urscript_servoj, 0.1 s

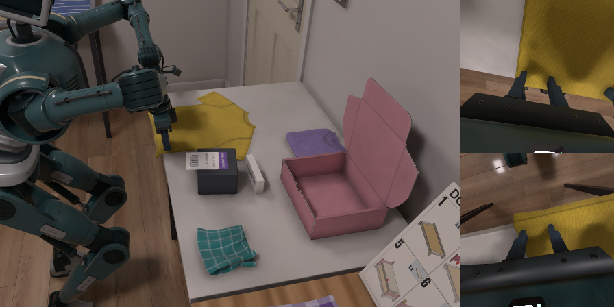R joints 115 27 -122 121 -85 63 -93, 375 -93 15, 9 -1 -100, 0 100 -1, 42. L joints 100 33 -106 121 87 -77 88, 371 91 15, 8 0 -100, 0 -100 0, 42. Torso joints 252. Base. Camera 294 -1206 830, 20 76 -61, 97 -23 3
servoj([2.0056, 0.4791, -2.1241, 2.1061, -1.4859, 1.0934, -1.6234]) # right
rq_move(157) # right
servoj([1.7463, 0.5804, -1.8438, 2.1128, 1.5257, -1.3370, 1.5278]) # left
rq_move(158) # left
set_torso([0.252])
set_base([0.000, 0.000, 0.0000])

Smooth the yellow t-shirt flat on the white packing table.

servoj([2.0056, 0.4834, -2.1248, 2.1108, -1.4870, 1.0913, -1.6238]) # right
servoj([1.7490, 0.5812, -1.8424, 2.1128, 1.5261, -1.3383, 1.5230]) # left
